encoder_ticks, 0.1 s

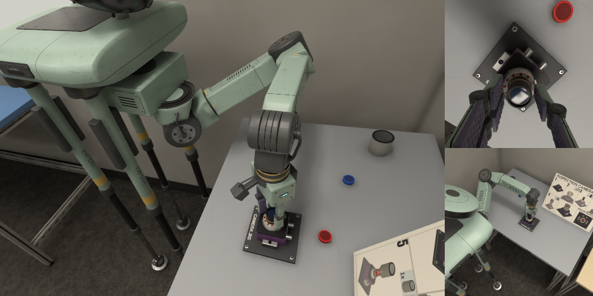R joints -40 111 71 121 62 94 48, 559 -165 92, -1 0 -100, 73 -68 -1, 39. Torso joints 617. Base. Camera 661 -483 624, -39 62 -68, 90 42 -14
1589,3314,2858,3427,2751,3118,2590,39,617,0,0,2048

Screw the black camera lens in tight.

1588,3317,2859,3429,2752,3115,2238,39,617,0,0,2048
